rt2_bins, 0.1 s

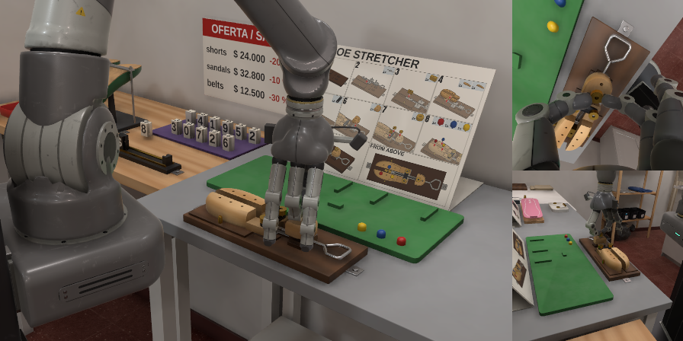R 445 -19 76, 0 0 -100, -77 -63 -1, 14, tips 0 -21 158, 30 94 177, 0 16 160, -30 94 176. Camera -159 -745 547, 53 75 -39, 82 -57 1

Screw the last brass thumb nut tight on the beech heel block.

0 128 128 128 127 128 87 255 128 128 128 128 128 128 128 128 128 128 128 128
